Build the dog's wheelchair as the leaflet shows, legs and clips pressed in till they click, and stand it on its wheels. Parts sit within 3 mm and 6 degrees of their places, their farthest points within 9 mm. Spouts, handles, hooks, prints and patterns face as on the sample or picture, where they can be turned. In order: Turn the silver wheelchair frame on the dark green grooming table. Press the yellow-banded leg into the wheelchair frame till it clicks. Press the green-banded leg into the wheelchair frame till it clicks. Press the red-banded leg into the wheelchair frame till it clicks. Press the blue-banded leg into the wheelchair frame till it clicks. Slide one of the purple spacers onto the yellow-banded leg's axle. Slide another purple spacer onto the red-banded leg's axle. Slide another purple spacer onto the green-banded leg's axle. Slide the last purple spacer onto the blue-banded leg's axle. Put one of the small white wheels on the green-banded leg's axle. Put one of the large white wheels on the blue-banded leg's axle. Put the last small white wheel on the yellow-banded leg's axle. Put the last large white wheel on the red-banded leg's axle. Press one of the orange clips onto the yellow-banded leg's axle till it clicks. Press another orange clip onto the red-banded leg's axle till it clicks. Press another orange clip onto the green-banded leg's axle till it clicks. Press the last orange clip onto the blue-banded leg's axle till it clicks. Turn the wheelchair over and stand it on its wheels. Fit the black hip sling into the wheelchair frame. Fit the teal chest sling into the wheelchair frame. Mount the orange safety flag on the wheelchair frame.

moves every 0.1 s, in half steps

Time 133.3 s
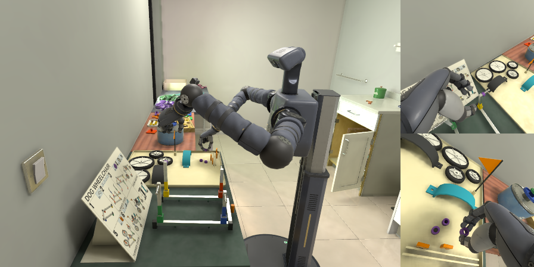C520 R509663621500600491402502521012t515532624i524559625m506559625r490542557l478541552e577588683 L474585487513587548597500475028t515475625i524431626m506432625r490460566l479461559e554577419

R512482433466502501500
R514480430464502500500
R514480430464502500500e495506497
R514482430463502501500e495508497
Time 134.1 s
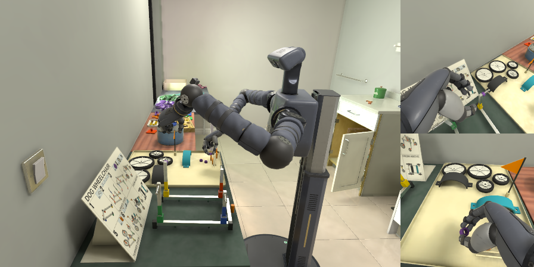C520 R515655587500581441403514519012t515532624i524559625m506559625r490542557l478541552e574594681 L474585487513587548597500475028t515475625i524431626m506432625r490460566l479461559e554578419

R512484429461502500500
R512484429463502501500
R514484430464502500500
R514484430464502500500e489552478
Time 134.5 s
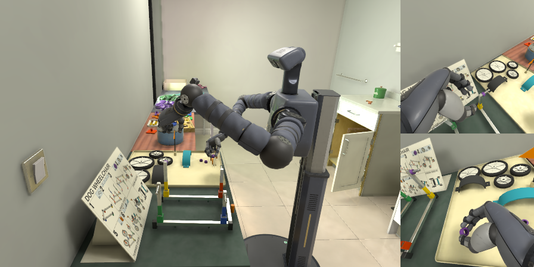C520 R518650571499561421403519516012t515532624i524559625m506559625r490542557l478541552e572604678 L474585487513587548597500475028t515475625i524431626m506432625r490460566l479461559e554577419

R514484427464502500500e488558475
R514484427464502500500e494570469
R512486429463502501500e500578464
R512486429463502501500
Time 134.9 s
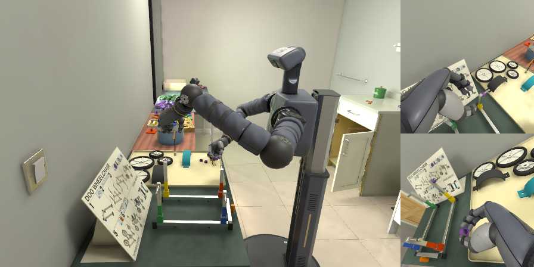C520 R521646554498536407403523511012t515532624i524559625m506559625r490542557l478541552e571618671 L474585487513587548597500475028t515475625i524431626m506432625r490460566l479461559e554577419

R515486425464502500500t499509498i499496499m500495499r499501499l500501499
R515486425464502500500i499495499m500495498
R513488431468502500500t500510497e528592434
R507492440478502500500t500511497m499494497e524574436
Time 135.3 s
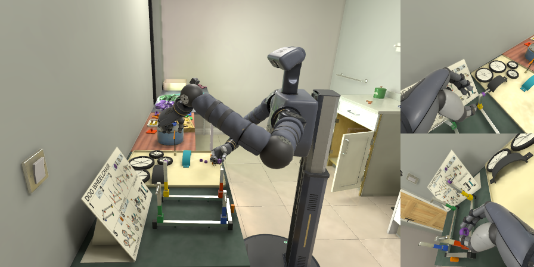C520 R524642537497511401404526505012t515532624i524558625m507559625r490543556l478542551e574638659 L474585487513587548597500475028t515475625i524431626m506432625r490460566l479461559e554577419

R505494450487502501500t500507498i499497499m499496498e509550448
R502498462e495528461
R501500477e492514476
R501500491e497504491
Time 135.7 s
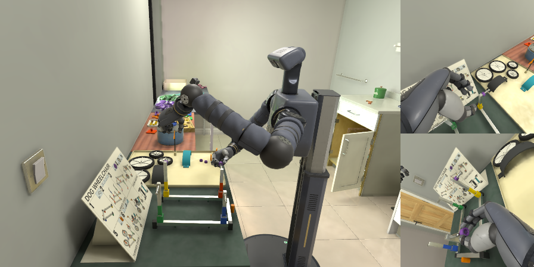C520 R524641528496505400403526505012t515532624i524558625m506559625r490543556l478542551e575646650 L474585487513587548597500475028t515475625i524431626m506432625r490460566l479461559e554577419

Re498500499
R500500500
hold
R501500498498498499500
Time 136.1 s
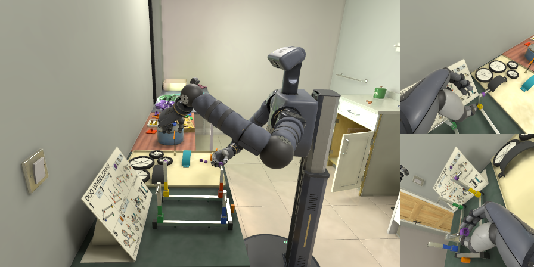C520 R524641528497505400403526505012t515532624i524558625m506559625r490543556l478542551e574646649 L474585487513587548597500475028t515475625i524431626m506432625r490460566l479461559e554577419

R501500496496498499500
R500500493494498501500
R500500490493496500500
R498500489493496500500
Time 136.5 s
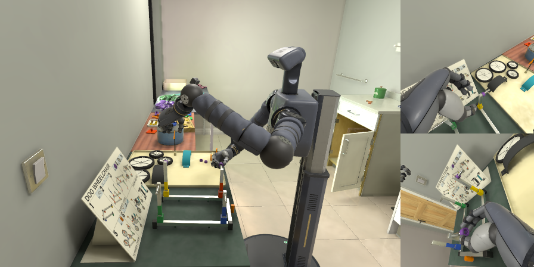C520 R524641526499500400403526501012t515532624i524558625m506559625r490543556l478542551e575647648 L474585487513587548597500475028t515475625i524431626m506432625r490460566l479461559e554577419

R499500487
R500500486
R501500481
R501500477
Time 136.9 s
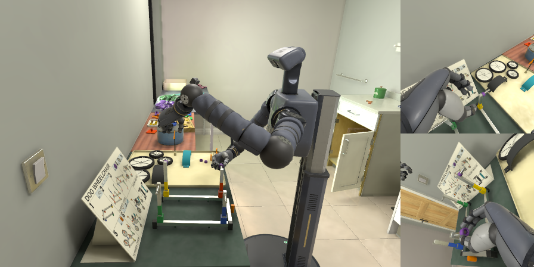C520 R524641522500499400403526500012t515532624i524558625m506559625r490543556l478542551e574649645 L474585487513587548597500475028t515475625i524431626m506432625r490460566l479461559e554577419

R499500473
R499500470
R500500471
R501500474
